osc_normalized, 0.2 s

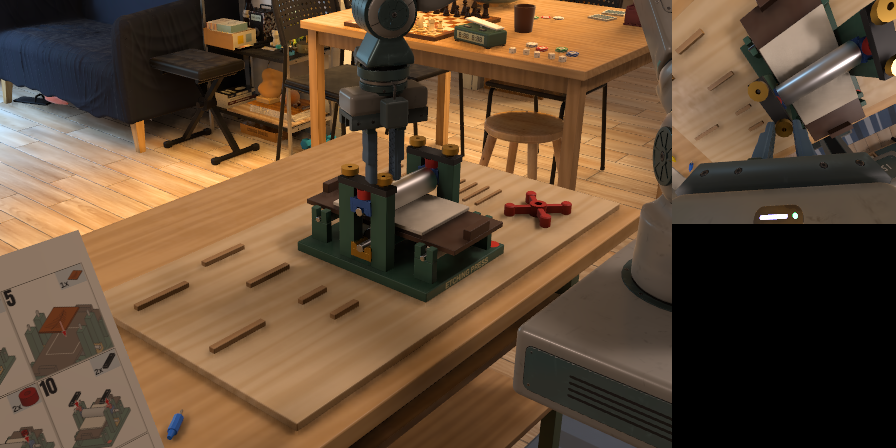R 473 77 177, -1 0 -100, -45 -90 0, 25. Base. Camera -226 935 615, 61 -67 -42, -74 -67 -2

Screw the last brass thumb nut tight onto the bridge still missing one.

[0.002, 0.001, -0.003, 0.001, 0.000, -0.639, 1.00, 0.000, 0.000, 0.000]
